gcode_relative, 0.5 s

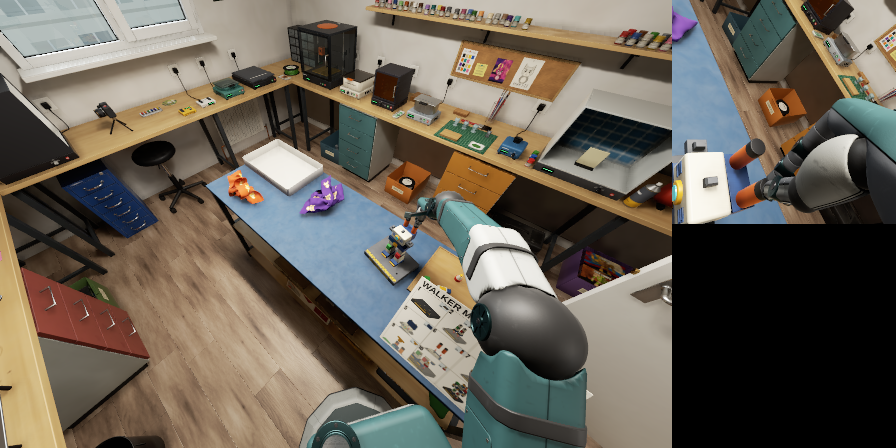R 351 669 1065, 1 -1 -100, 40 92 0, 0, tips 15 41 125, 17 50 125, 7 45 63. Base. Head 77 52. Camera -43 247 1687, 14 60 -79, 98 -22 0

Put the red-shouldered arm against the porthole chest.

G91 G1 X0.0 Y-0.2 Z13.7 A0.0 B0.0 C0.0 S0.5
M100 (middle) 0.0 0.4 -1.2
